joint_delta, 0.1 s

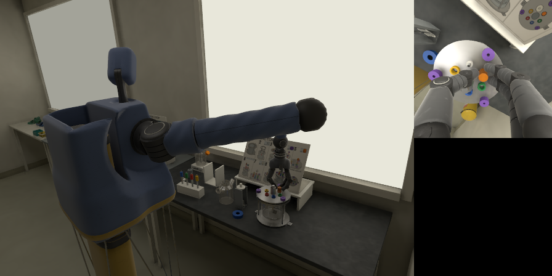R joints 109 53 -124 109 -69 4 -165, 704 -384 193, 0 0 -100, 63 -77 0, 13, tips 0 -20 177, 15 11 178, -15 20 178. Torso joints 804. Base. Camera -448 -1109 954, 63 71 -33, 73 -68 -6

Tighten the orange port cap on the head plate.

R500500500500500500500498t500501500i500497500m500499499 B500500500
